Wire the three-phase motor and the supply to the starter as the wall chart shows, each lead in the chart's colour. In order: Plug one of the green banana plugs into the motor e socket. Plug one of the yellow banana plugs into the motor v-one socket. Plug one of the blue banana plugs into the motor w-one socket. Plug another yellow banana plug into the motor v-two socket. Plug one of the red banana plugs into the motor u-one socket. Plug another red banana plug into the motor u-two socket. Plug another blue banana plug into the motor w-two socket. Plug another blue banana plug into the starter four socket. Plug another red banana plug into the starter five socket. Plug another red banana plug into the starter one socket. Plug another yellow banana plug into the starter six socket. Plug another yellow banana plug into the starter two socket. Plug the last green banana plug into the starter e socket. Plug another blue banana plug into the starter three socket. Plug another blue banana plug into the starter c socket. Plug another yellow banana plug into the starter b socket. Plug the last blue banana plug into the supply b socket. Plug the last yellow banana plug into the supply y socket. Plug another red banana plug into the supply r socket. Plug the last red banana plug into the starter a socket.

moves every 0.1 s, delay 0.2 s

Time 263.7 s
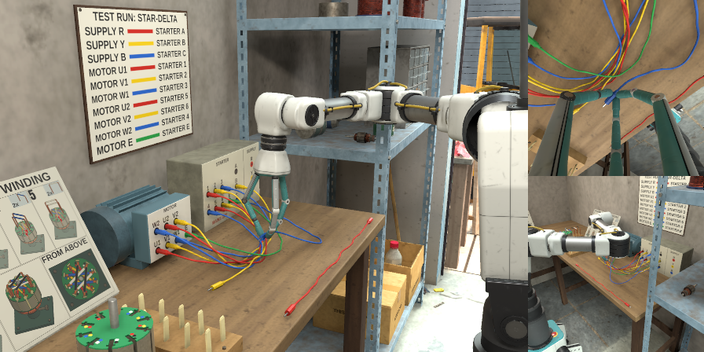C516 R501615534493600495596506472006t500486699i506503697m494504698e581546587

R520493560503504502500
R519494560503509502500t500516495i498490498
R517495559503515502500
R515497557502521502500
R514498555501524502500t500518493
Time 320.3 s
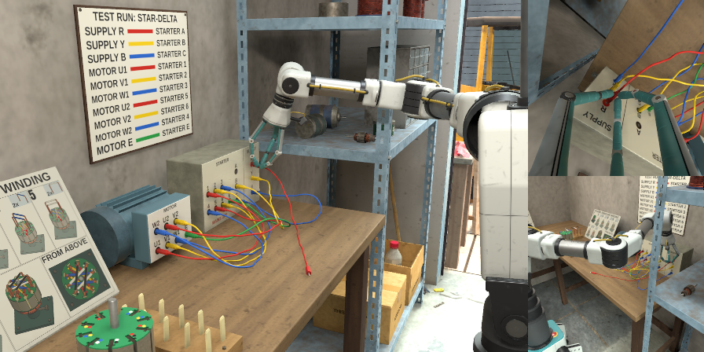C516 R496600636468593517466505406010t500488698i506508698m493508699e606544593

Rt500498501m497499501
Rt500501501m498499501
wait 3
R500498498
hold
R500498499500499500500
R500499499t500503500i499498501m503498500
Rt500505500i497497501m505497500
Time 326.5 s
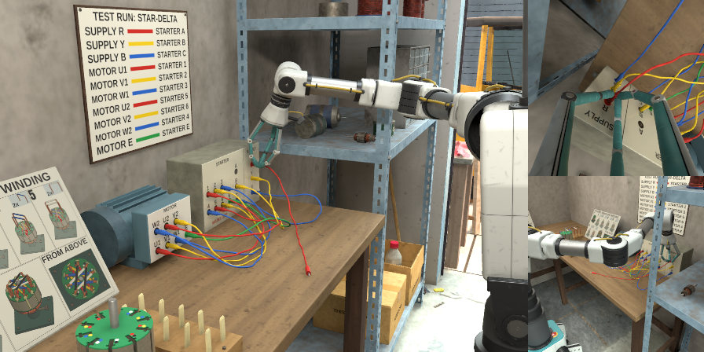C516 R494600637469594516466505406004t500490698i504506697m497507697e602544592

hold
R497498497t500524490i473482485m525481485
R499499495t500507498i492495497m508494497
R500499495t500499500i501500500m500501500
Ri501501500m499501500
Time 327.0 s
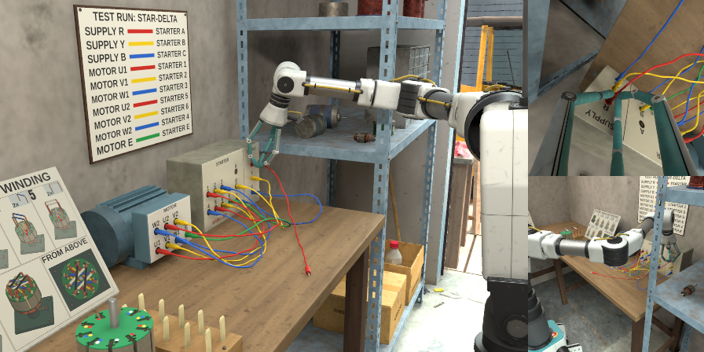C516 R494600637469594516466505406004t500489698i505506697m497506697e602544592

Rt500500499i501501500
Rt500500499i502501500m499501500
Rt500499499i503502500m497502500
Rt500501500i501501500m499501500
R504492494t500497501i505502501m493503501
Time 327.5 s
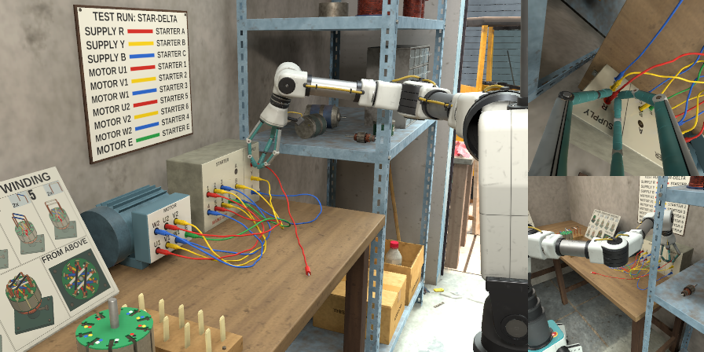C516 R494600637469593517466505406010t500485698i507507698m495507698e603544593

R509484489t500495501i506502501m492502501
R515478478501496499500t500494501i507501501m492501501
R519476466502490497500t500498501i505500501
R521479454503482495500t500501501i503500501m498500501
R520483446504476492500e517492501
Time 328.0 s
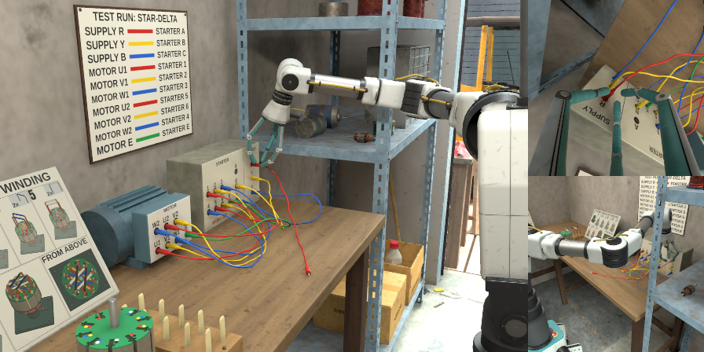C516 R496596634468593516467505406025t500479699i514510698m486510699e606543593

R518489442504472491500m499500500
R517494441504470490500
R515498441503469490500
R514500440503468491500
R513502440502468491500
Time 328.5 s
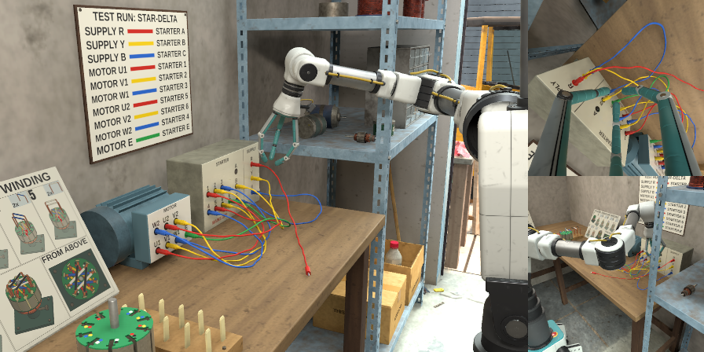C516 R505590612473596512502513401027t500480700i517510699m483510699e614541594

R513504441501468491500
R512505441500468491500
R511507441500468492500e495497500
R511508441500467493500
R511509441499467494500
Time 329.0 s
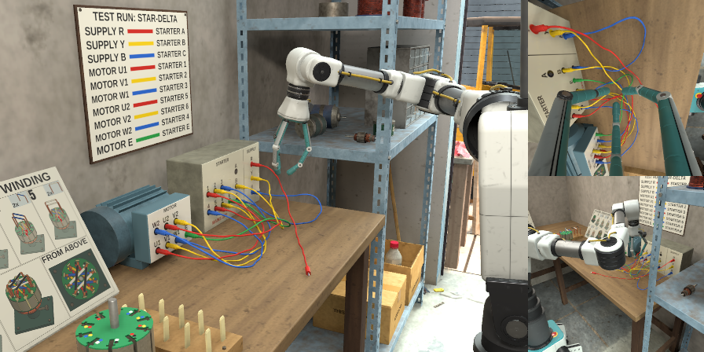C516 R512592586482598505549514414027t500480700i517510699m483510699e614541594

R511511441499467494500
R510512442498468495500
R510514442498468495500
R510516443498468496500
R510518443498467497500
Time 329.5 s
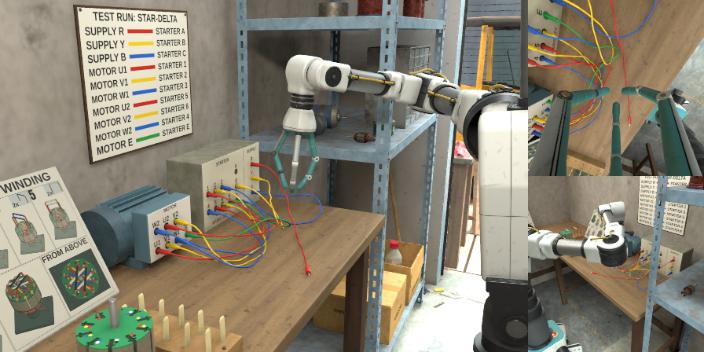C516 R517597561490599499585508447027t500480700i517510699m483510699e609540593

R510521443497467497500e481507498
R509524446497469498500e480507497
R508526451497472499500
R507528459498478500500
R506529466499485500500
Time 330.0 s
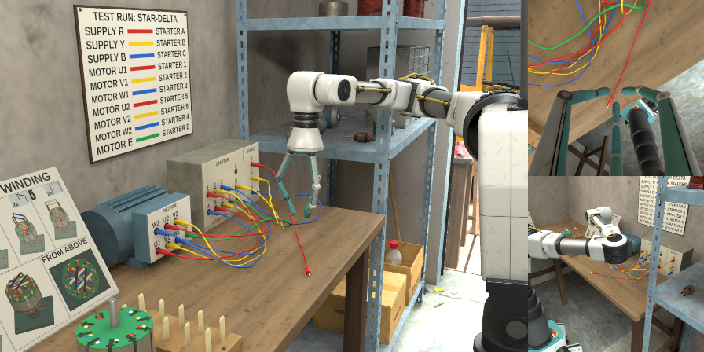C516 R522605537497600493600502493027t500480700i517510699m483510699e599543592

R504528476500492500500
R503527484
R502520492
hold
hold
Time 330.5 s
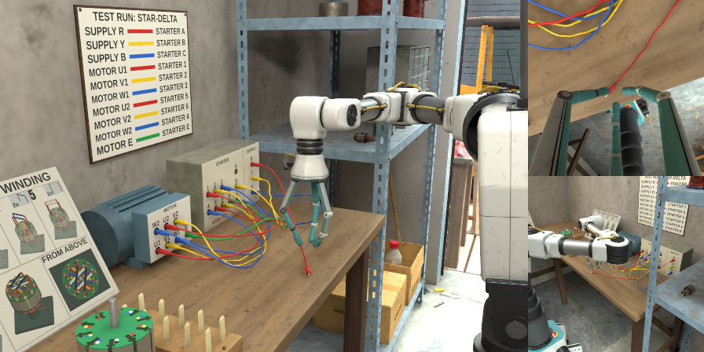C516 R524618523500600491599502515027t500480700i517510699m483510699e592549590

hold
R500508496499499500500t500502499i499500500
R499517494499498500500t500505499i496498500m503498500
R499525493t500505500
R499526494t500499500i500499500m499500500
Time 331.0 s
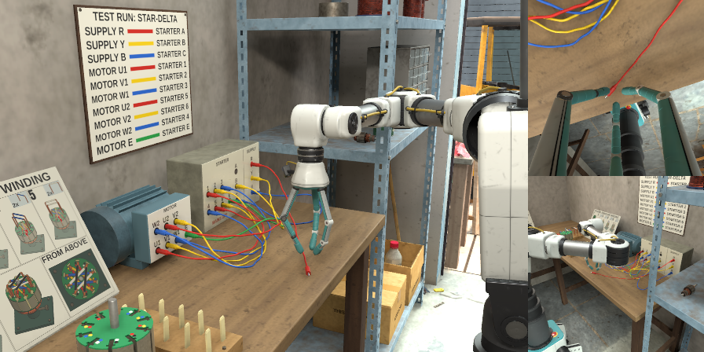C516 R524621522500600491599502515026t500480700i517510699m483510699e592551590

R500523496t500505499i494496498m506496498
R501517497t500501500i499500500m501499500
R501510498t500504499i495497499m505497499
R501504498t500499500i503501501m499501501
Rt500502500i500499501m501499500
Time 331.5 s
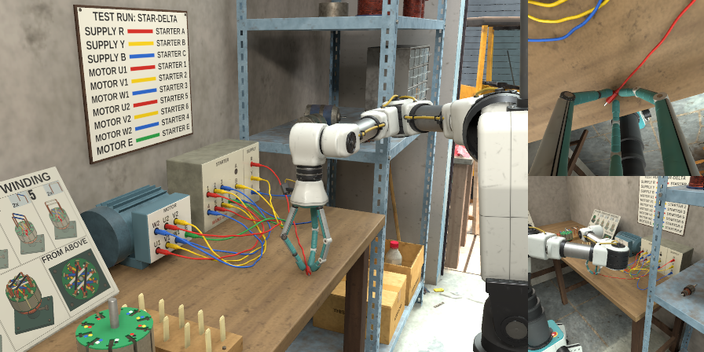C516 R524632521500599490599502517014t500486699i511507698m488507698e591556590

Rt500509497i491495497m510494496
Rt500516494i483489493m519488492
Rt500518493i480488491m520487491
Ri483487492m514487493
Rm511487494
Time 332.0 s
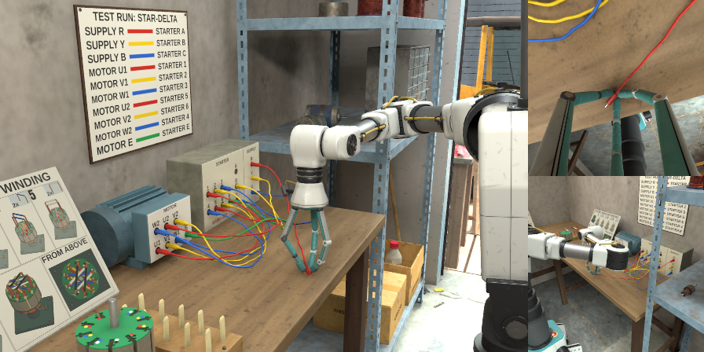C516 R524632520500600490599502517008t500487698i507506697m494506697e591557589

Rm510487494
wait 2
R501498498i485486492m510486494
R501493498
R501485500m509485494e503489502
R500476502t500515495i490488494m506487496
R499468509501504500500t500512497i494490497m502490498
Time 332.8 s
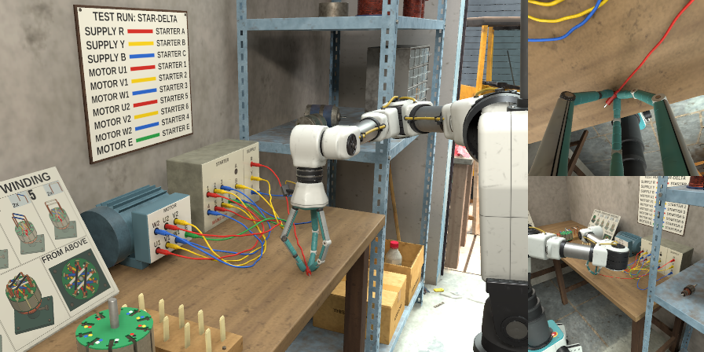C516 R524632520500599490599502517005t500488698i506505697m495505697e591556589

R497463516501508500500t500513496
R495461525501516500500t500514495i495490497
R494463531502523500500
R493466535502528500500
R492470537502530501500
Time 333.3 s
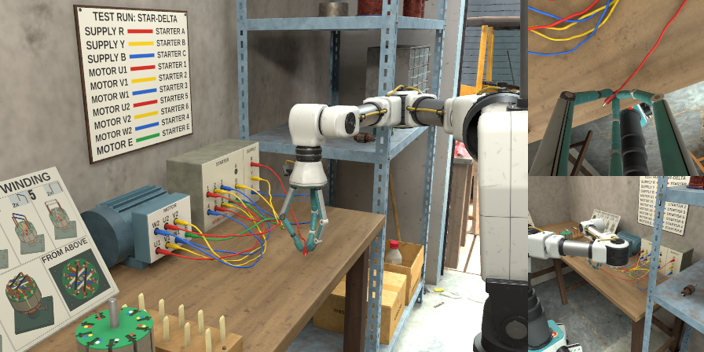C516 R523619526499600491600502508006t500486699i505504697m493504697e594549591

R492473539502530501500t500516494i496490496
R492476539502530502500
R491479540503531502500e515491502
R491481540502531502500i496489497m502491498e515493502
R490483541502531503500e513492501
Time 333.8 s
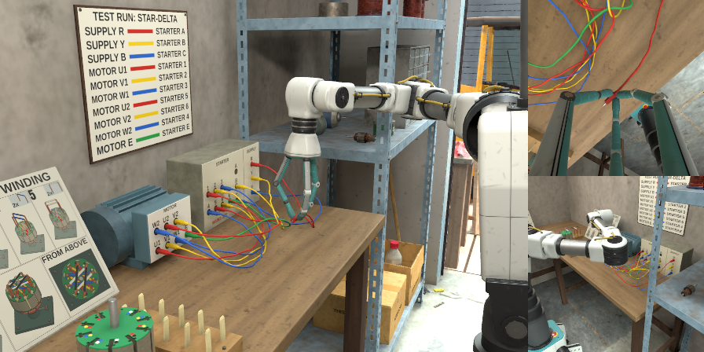C516 R519607542494600495594504466006t500486698i506504697m493504697e602544593

R490484541501531503500
R490485541501531504500
R490487541501531504500
R489489542501531504500
R488490542500531504500
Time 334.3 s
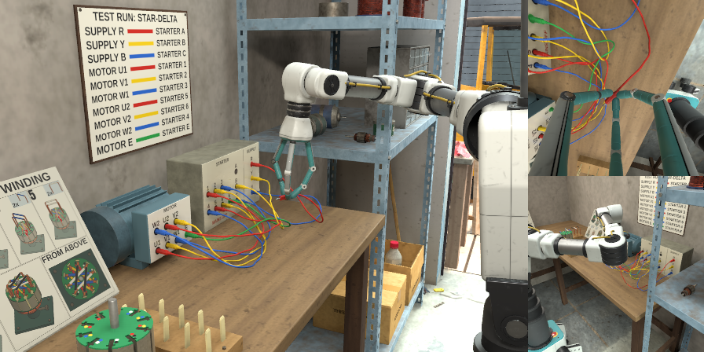C516 R514600561489599500568508427006t500486698i506504697m493504697e607541593

R487491542499531505500t500517494i497489497m501491498
R487492542499531505500
R486494542499530506500
R484496543499530506500
R482498543498530506500
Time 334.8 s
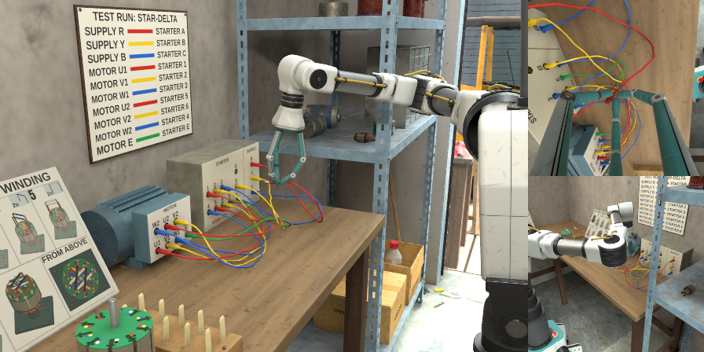C516 R508596580484599505527509404006t500487698i506505697m493504697e608541593

R480499543497529505500e490500499
R479502541497527505500
R478504538498523504500
R478507533499516503500
R477509528500509502500
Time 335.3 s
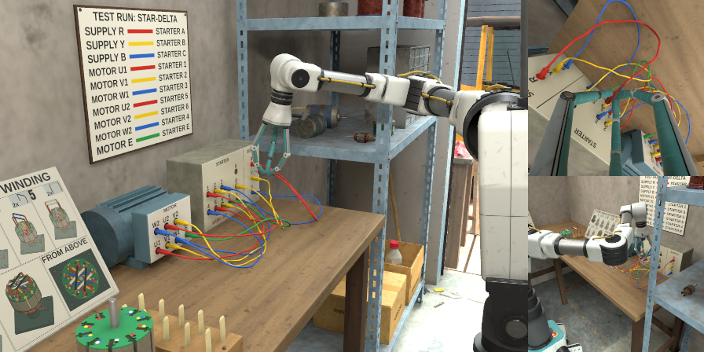C516 R499596599480598509483506402006t500487698i506505697m493504697e604541593

R479509521500504501500
R483508514
R489504507
hold
R499499499
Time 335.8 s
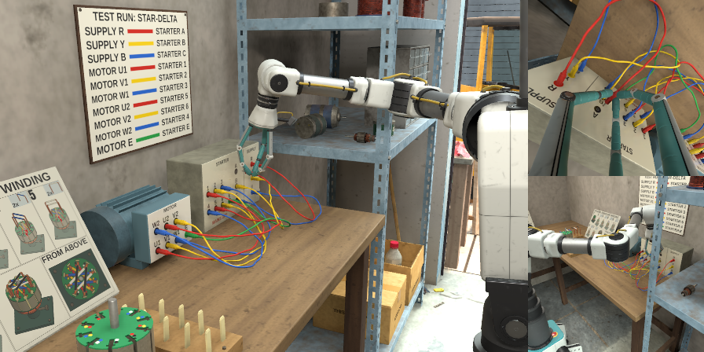C516 R490600611479597510468503405006t500487698i506505697m493504697e595543591

hold
hold
hold
R498499501501499500500
R496499504501497500500
R494499504
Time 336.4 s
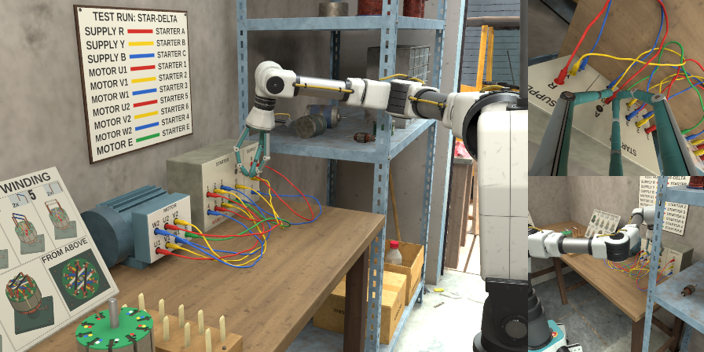C516 R488600612479597510468503405006t500487698i506505697m493504697e594543591

R494498503
R495497501
R496497501
R496496501
R496495501
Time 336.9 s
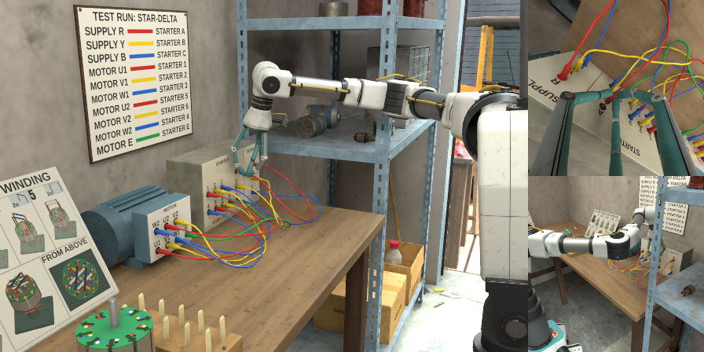C516 R486601614479597510471504404006t500487698i506505697m493504697e591543590

R495494501t500518493i496488496m502490497
R495495501t500520492i493486495m504488496
Rt500521492i490484493m507487495
R497497500t500519493i489483493m508486495
Rm507486495
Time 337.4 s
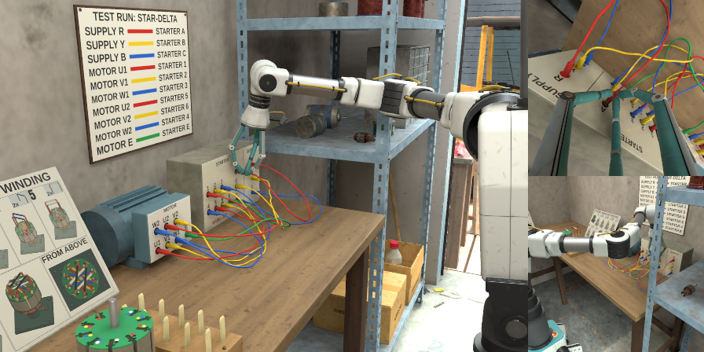C516 R484599615479597510471504404006t500487698i507505697m493504697e589543590

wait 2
R499498499t500510497i495492497m503493498
R500498498t500501500i499500500m500500501
R502500498502501504500t500499500i501500500m499501500
R503501498503502507500t500499500i501500500m498501500
R504502498504503509500t500499499i501500499e525504506
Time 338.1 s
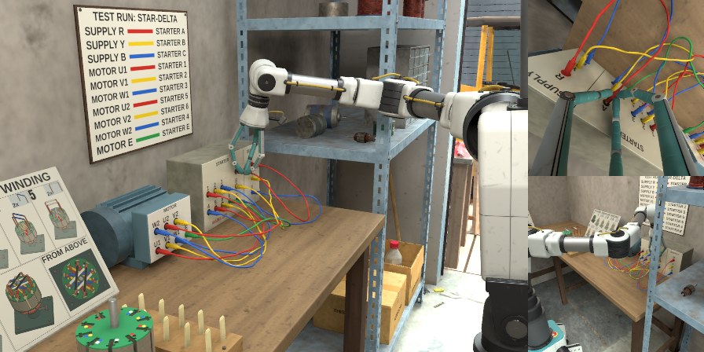C516 R484599615479597510471504404007t500486699i507505697m494504698e589543589

R504502498504503509500i501500500m498500500
R503501498503502507500
R502500498
Ri501499500
Rt500499502i505501502m496501502
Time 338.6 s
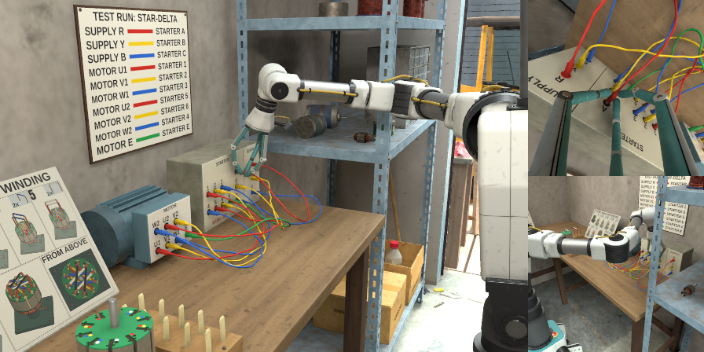C516 R484600615469594516467505406012t500484698i508506697m492506698e598544592

Rt500501502
Rt500502501
Rt500505500
Rt500506500
Rt500501500
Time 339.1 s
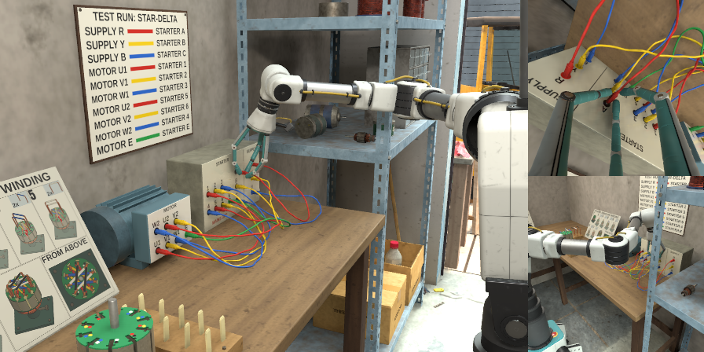C516 R484600615468593516467505406017t500485700i513507699m488507699e599544592

Rt500510496i487493496m513492495
Rt500520491i475485489m526484488
Rt500528488i467480483m534479482
Rt500527488
Rt500523490i477484487m523482487
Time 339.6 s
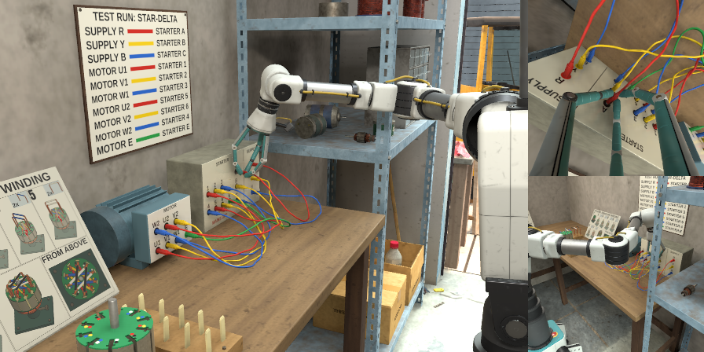C516 R484600615468593516467505406007t500489699i506506698m494507698e599544592

Rt500519493i483488492m517485491
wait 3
Rt500519493m516485491
Rt500513495i489492494m510489494
R500499499t500502499i500498500m498496500
Rt500494501i509503502m489501502
Rt500494501i510504502m488501502
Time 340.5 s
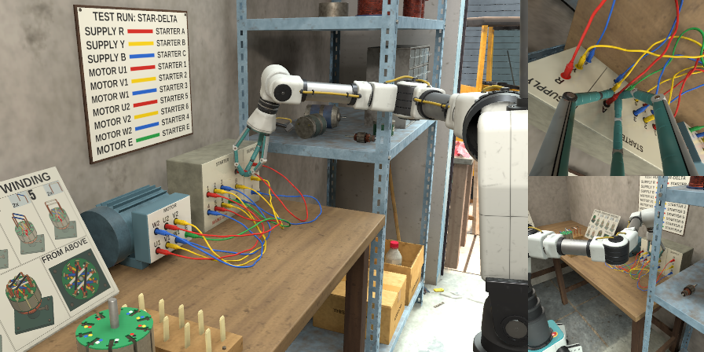C516 R484600615468593516467505406005t500489699i506505697m496507697e599544592

Rt500494501i509504502m488501502
Rt500498500i503502501m495501501
Rm500501500
hold
Rm501500500
R501498498
R502497498
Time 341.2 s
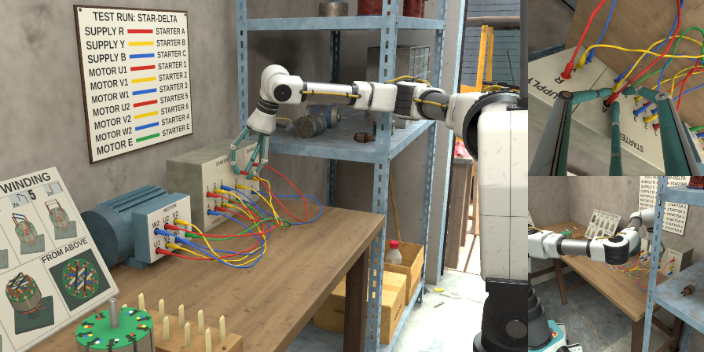C516 R484601615468593516467505406023t500482699i516509700m484509700e599545592

R502497497
R501496497
hold
hold
hold
Rt500505500i495497500m505497500
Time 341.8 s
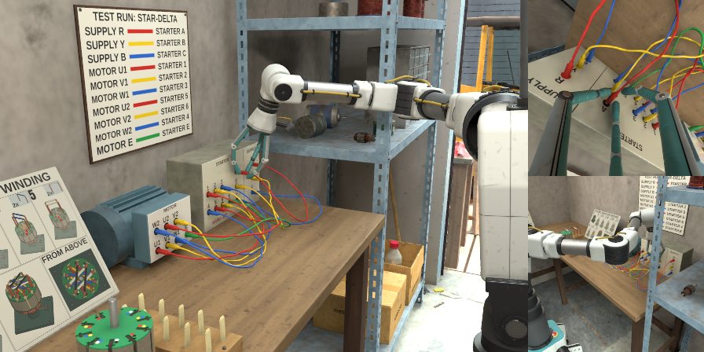C516 R485600615468593516467505406023t500482699i516509700m485509700e599544592

hold
Rt500505500i495497500m505497500
Rt500501500i495497500m505497500
Rt500505499i494496498m506497498
Rt500515494i482489491m518490491
Rt500525489i472483485m528483485
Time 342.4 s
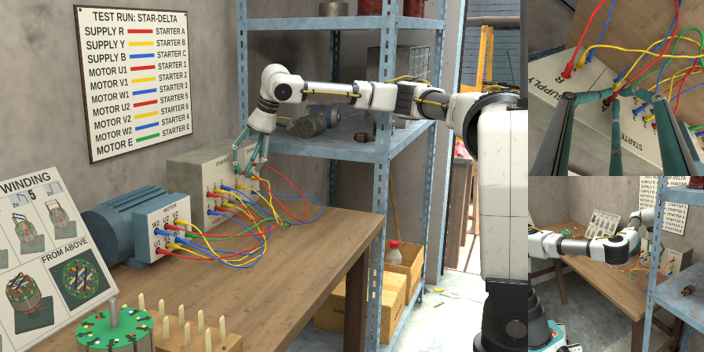C516 R485600615468593516467505406012t500486700i510506700m490506700e599544592

Rt500529487i469480482m531480482
hold
Rt500527489m529480484
hold
hold
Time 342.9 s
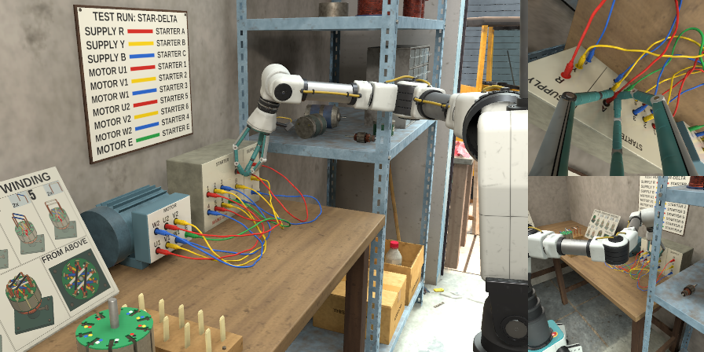C516 R485600615468593516467505406005t500489698i504506698m496506697e599544592

R500498499t500534485i464476477m536476478
R498498500t500535483i462475475m537475476
R496498500t500536483m538475475
R494498501i461474474
R493498501
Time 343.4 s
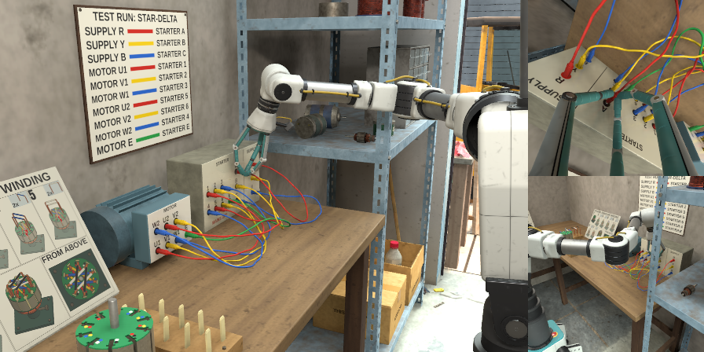C516 R485600615468593516467505406004t500489698i504506698m497506697e599544592

R492497502500500500500
R491497502t500535484m536474476
R490497502
hold
hold
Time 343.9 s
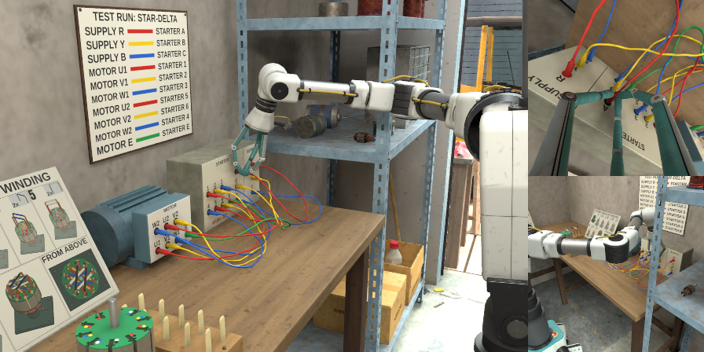C516 R483600616469594516466505406004t500489698i505506698m497506697e596544591

R495498500501500501500
hold
hold
hold
R497499498t500518493i479486489m518486490
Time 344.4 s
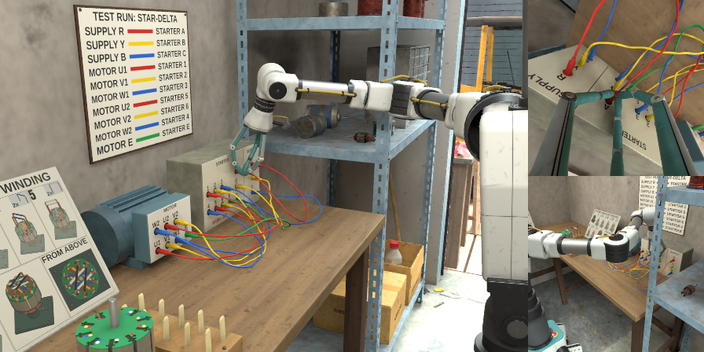C516 R483600616469594517466505406004t500489698i505506698m498506697e595544591

R500499497t500499500i500500501m500500501
R500499496m499500500
Rt500499500i501501500m499501500
Rt500500499i501501499m499501499
R500499498t500499499i502501499m498501499
Rt500496500i506503500m492503501
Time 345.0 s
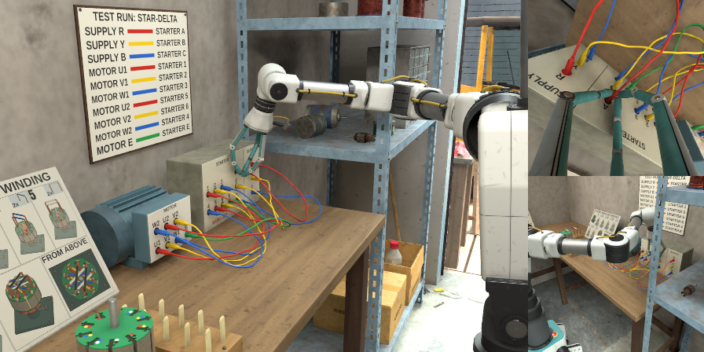C516 R483600615469593517466506406009t500485699i507507699m496507698e596544591

R501498498i505502501m492502502
R504492497t500491501i509503501m488503502
R508483494t500488501i512505501m481507502
R515474487498500497500t500485501i515507501m475510501
R523469480497500494500t500484500i516508500m471512500
